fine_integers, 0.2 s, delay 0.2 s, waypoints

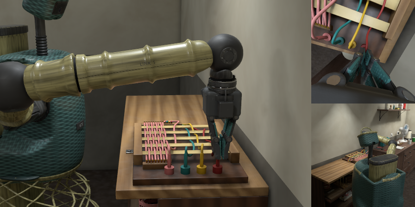R 815 -452 86, 0 2 -100, 94 34 1, 4. Base. Camera 925 -1334 432, -28 92 -26, 96 29 0
81536,-45175,8562,-17941,-25702,-246,373,0,0,0

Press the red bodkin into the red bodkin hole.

81546,-45131,9004,-17953,-25713,-118,0,8,1,-7
